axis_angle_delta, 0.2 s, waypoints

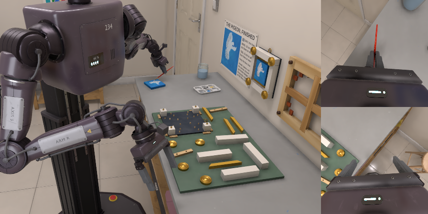R 439 -95 145, 50 0 -87, 0 -100 0, 110. L -147 813 61, 12 46 -88, 97 -25 0, 4. Base. Camera 792 -640 725, -49 73 -47, 83 56 1

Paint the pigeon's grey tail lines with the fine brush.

right position: 0.0 0.0 0.0; rotation: 1.00 -0.04 0.04 0.1
left position: -0.5 -1.0 0.1; gripper: 0.6
base: 0.0 0.0 0.0
